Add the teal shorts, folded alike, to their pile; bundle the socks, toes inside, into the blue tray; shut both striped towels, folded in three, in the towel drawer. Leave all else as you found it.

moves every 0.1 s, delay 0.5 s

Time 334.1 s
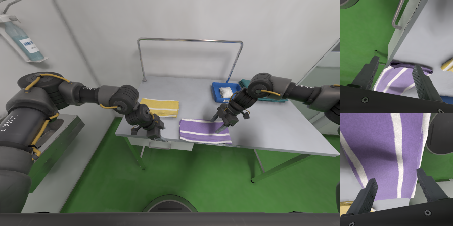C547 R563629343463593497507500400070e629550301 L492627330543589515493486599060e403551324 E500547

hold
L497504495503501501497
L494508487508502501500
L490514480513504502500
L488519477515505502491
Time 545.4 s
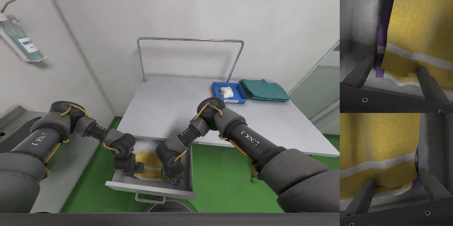C547 R503676291501599510599500489077e541577320 L451677299501599510599500489077e402578318 E500547

hold
R500490500498500500500 L499491500499500500500
R501479501497500500500 L499480501497501500497
R502465504497500500500 L500471500496501500500
R504458506497500500500 L500467499495500501495
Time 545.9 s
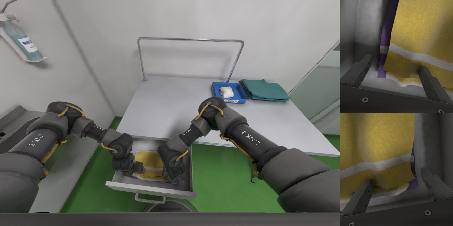C547 R504676291501599510599500489084e543577320 L449677299501599510599500489084e399578317 E500547

R507453509497500500500 L500467497494500501500
R510454512 L500469497493500501500
R512457513498500500500e520458507 L500475497494500501500
R515462514 L499482497495500501500
R521466514501500500500e524461503 L500488497496500501500
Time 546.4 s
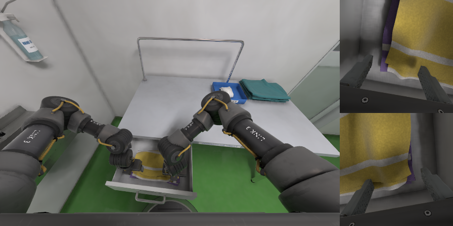C547 R505664292501600507599500489084e545567323 L449668299501600506599499488079e399570320 E500547

R527470513502500500500e523457500 L501491498497500500497
R534472512503500499500e528458499 L501492498498500500500
R540473511503500499500e537465497 L500493498498500500500
R545476510503500499500e544474495 L500494498
R548479509503500500500e550478492 L501495498498500500497
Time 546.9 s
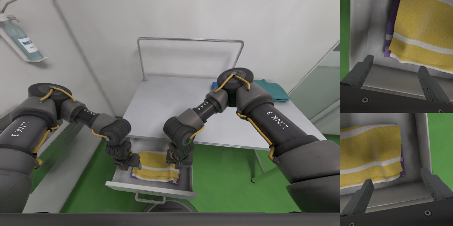C547 R511646298500600504599500489084e553551326 L449657298500600497599500488079e399561321 E500547

R548482509503500500500 L501496498
R548484508503500500500 L501497499498500501500
R544486508503500499500e548484484 L501497499
R541489507502500499500e533465480 L501497499499500500500
R540491507e512439474 L500497498
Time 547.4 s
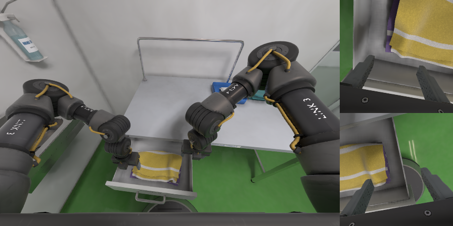C547 R529633303501600510599500489084e569534325 L449654297500600494599500488075e399557321 E500547

R541491507502500499500e504433471 L499497499499500500500
R544490507e523457470 L499498499
R546492506502500500500e552489470
R543495505e565510471 L502499500499500500500
R535499504e556518475
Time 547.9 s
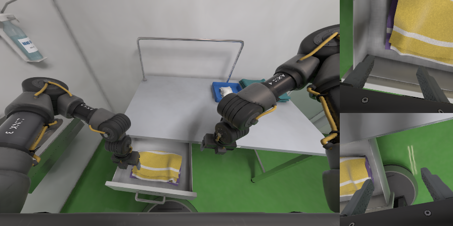C547 R552626307501599514599500489084e594517315 L449652296499600491599500488075e399556322 E500547

R520499502e534515484
R507499501 L498500499
hold
hold
hold
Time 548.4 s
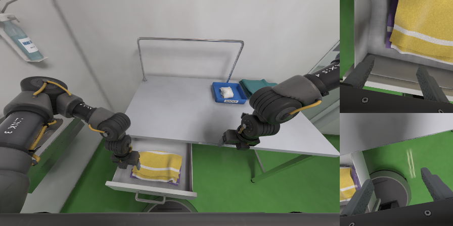C547 R571622309501599517599501489084e609508303 L449651296499599490599500488075e399555322 E500547

hold
L501499499500500500497
L503498493498500500500
L508496486496500501492e513497506
L514495476494500501500e522499508
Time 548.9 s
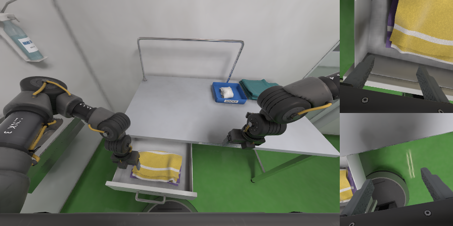C547 R575622310502599517599500489084e618511298 L449651296499599490599500488075e399555322 E500547

L518494470493500501496e527501509
L519495467492499501500
L519497466492499501497
L519498467493500501500
L520500467494500500496
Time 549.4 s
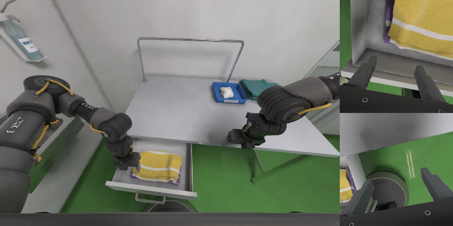C547 R575622310502599517599500489084e619511298 L452650291498599485599500488067e404554323 E500547

L520501467495500500500
L520503467496500500497
L518507469499500500500
L517512470503500500497
L515519473506500499500
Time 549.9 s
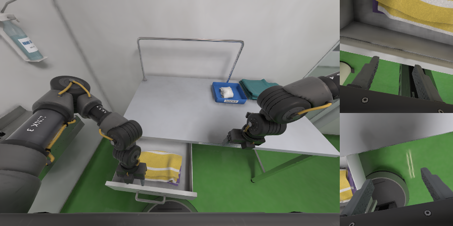C547 R575622310502599517599500489084e618511298 L461648275497596474599500489056e419559327 E500547

L514525477507500499500e550529490
L510529485508500499500e541530487
L507531493509500499500
L504534498509500499500
L503535500509500499500
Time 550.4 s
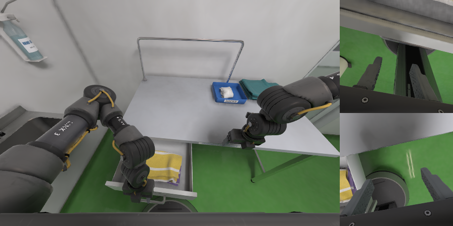C547 R575622310502599517599500489084e618511298 L469652261497596473599500489050e435567327 E500547

L502531501507500499500
L501523501505500499500
L500513501503500500500
R500500500
hold
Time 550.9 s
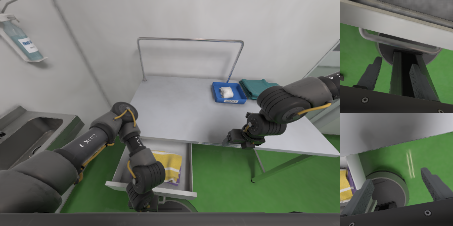C547 R575622310502599517599500489084e618511299 L473669256498599488599500489050e453585319 E500547

hold
L500501506502501499500
L500502512504501499500
L501503520506500499500
L502503525508500499500
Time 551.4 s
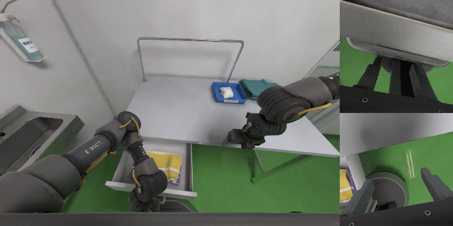C547 R575622310502599517599500489084e618511299 L473675256499600493599500489050e454591316 E500547

L503503531509500499500
L503502531509500499500
L503501531509500499500
L503501530510500499500
L503501530510500499500
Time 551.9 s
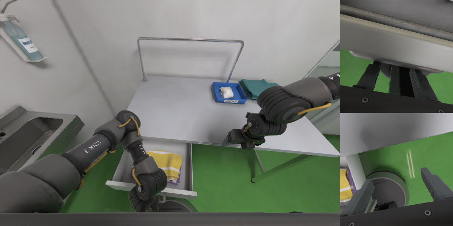C547 R575622310502599517599500489084e618511299 L474676261500600498599500488050e453590317 E500547

L503501530510500499500e506491502
L503501530511500499500e506493503
L503501530511501499500e507494501
L503500530511501499500
L503500530511500499500
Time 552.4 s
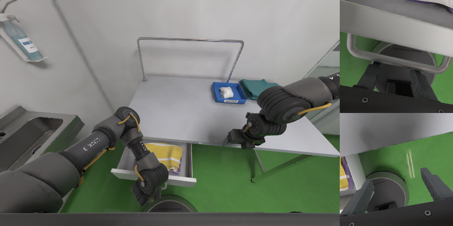C547 R575622310502599517599500489084e618511299 L476677277502599516599500489050e453586319 E500547

L503500530511500499500
L503501530511500499500
L503501530511500499500
L503500529511500499500
L503500529511500499500
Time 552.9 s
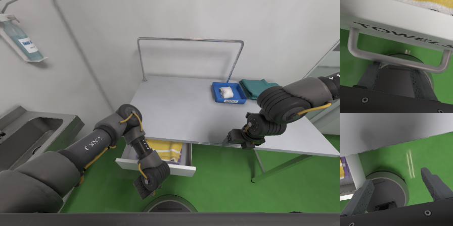C547 R575622310502599517599500489084e618511299 L477677290504595532599500488050e456583319 E500547

L503500529511500499500
L503500529510500499500
L503500529510500499500
L503500530510500499500
L502500529510500499500
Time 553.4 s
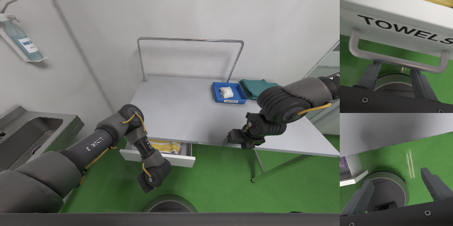C547 R575622310502599517599500489084e618511299 L479678305506586550599500488050e458583318 E500547

L502499523508501499500e492504500
L501499516506501499500e489506500
L500499509e492504499
Le497501499
hold
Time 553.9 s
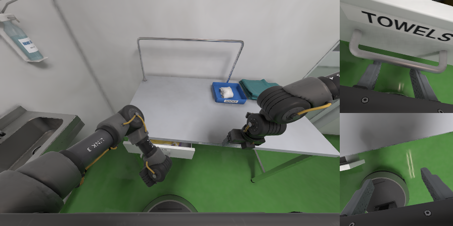C547 R575622310502599517599500489084e618511299 L481678320507577564599500489050e458584318 E500547

hold
L500500501
L500500503501500500500e495502500
L500500505e490504499
L500500505e490503500
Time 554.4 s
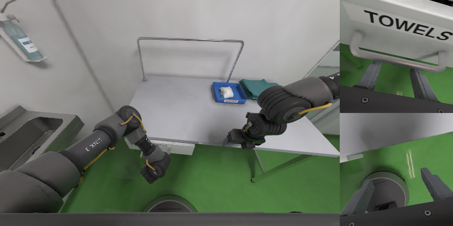C547 R575622310502599517599500489084e618511298 L481677324509573568599499488050e455585319 E500547

L500500505e491501500
L500500505501500500500e491502501
L500500505e491502501
L500500505e491500501
L500500506e492499500
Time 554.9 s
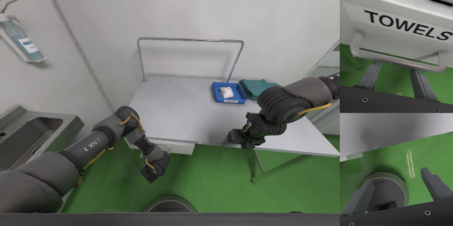C547 R575622310502599517599500489084e618511299 L481678325508572569599500488050e452586319 E500547

L501500506501500500500e492500501
L501500506e493500501
L501500505e493500501
L501500505e492499501
L501500505501500500500e493500501
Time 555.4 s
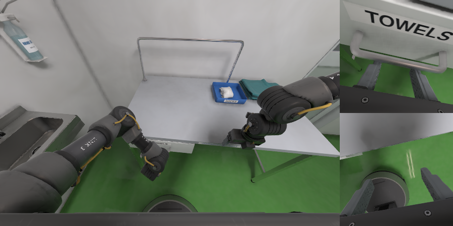C547 R575622310502599517599500489084e618511299 L481678328508572569599500488050e448586320 E500547

L500500505e495499501
L500500505e495499501
L500499505e494498501
L501499506501500500500e494499501
L501499506e495499501
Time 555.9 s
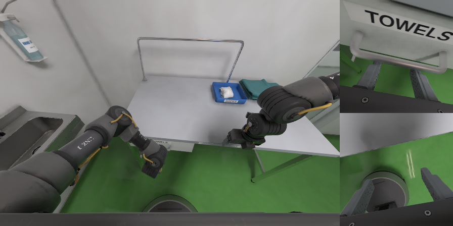C547 R575622310502599517599500489084e618511299 L482678330508571570599500489050e445587320 E500547

L501499506e495499501
L500500500500500500500e500500500
L500499500
hold
hold
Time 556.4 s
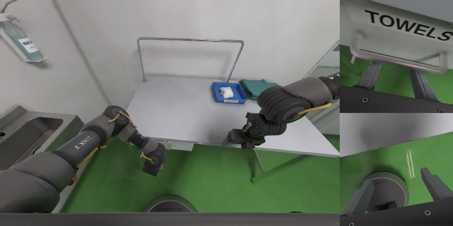C547 R575622310502599517599500489084e618511299 L482678332508570571599500489050e442586320 E500547

hold
hold
L500498492e488514496
L499498484498501501506e476527488
L496498475495501501500e466537482
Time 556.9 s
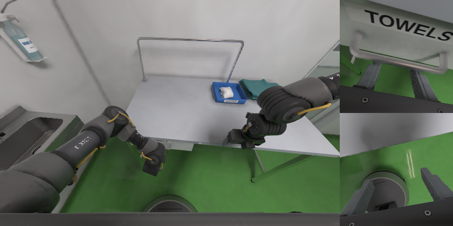C547 R575622310502599517599500489084e618511298 L482678332508570571599500489050e441587320 E500547

L495498473493501500511e455549468
L497498474491500500500e446563453
L493498480491500500500e444566437
L492497483492500500500e455563426
L489497485493500501505e469560418
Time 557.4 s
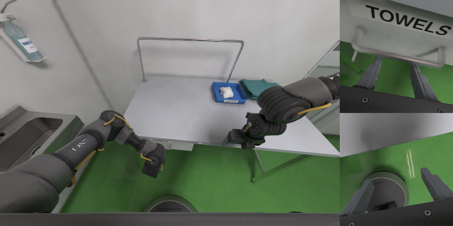C547 R575622310502599517599500489084e618511298 L482677328508572569599501488054e437591318 E500547

L490496486493500501500e488555411
L488495487493500501500e506549408
L487495487493500501505e524541408
L483496487492500501500e543533407
L479496486491500502500e561523409
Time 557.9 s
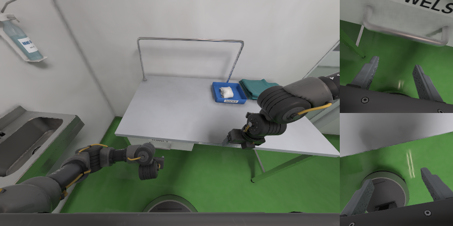C547 R575622310502599517599500489084e619511298 L479676318508581558599499488066e414619295 E500547

L477498484490499502500e565511424
L483499488493499502500e534502456
L492499494e498499484
Le476500499
L499500500500500500505e475499501
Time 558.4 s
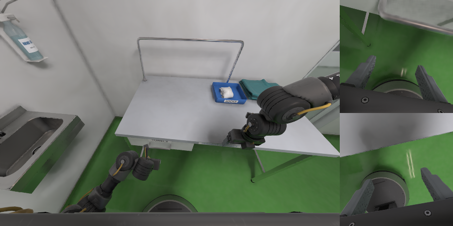C547 R575622310502599517599500489084e619511299 L473675313506589546599499487071e419642251 E500547

L491498498497500500500e508499486
L479496493492500501500e547497473
L479497490491500501500e549496475
L488499492494500501500e518497488
Le489500497
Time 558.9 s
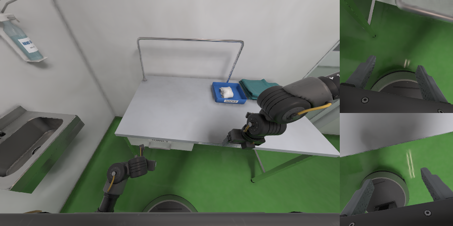C547 R575622310502599517599500489084e619511298 L467675309504592538599501488071e432644230 E500547

L490499499497499501506e498500499
L476496497492499501500e522498501
L470495495489500501500e527497505
L472496495490500501500e513499509
L481497498493500501500e499501508
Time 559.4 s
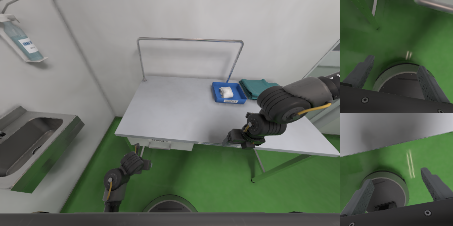C547 R575622310502599517599500489084e618511299 L460674307503596529599500488076e441643222 E500547

L489499499
L496500500499500500503
hold
hold
hold
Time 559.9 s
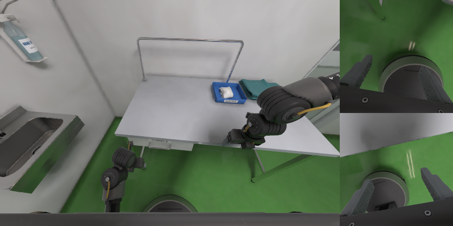C547 R575622310502599517599500489084e618511299 L449672306502599516599500488082e448643224 E500547

hold
hold
hold
hold
hold
